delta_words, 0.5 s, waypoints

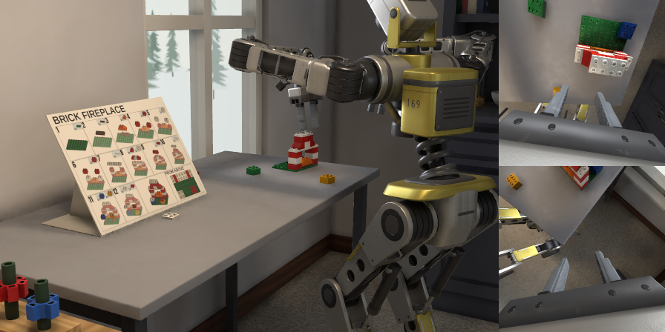R 423 296 2171, -22 97 -9, -37 0 93, 50. L 188 326 2032, 13 98 -12, 67 0 74, 50. Base. Camera 479, 0 22 98, 100 0 0

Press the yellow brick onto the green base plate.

R right 0 L right 36 down 44 near 113 tipaway 2 cw 3 tipleft 2 B500500500
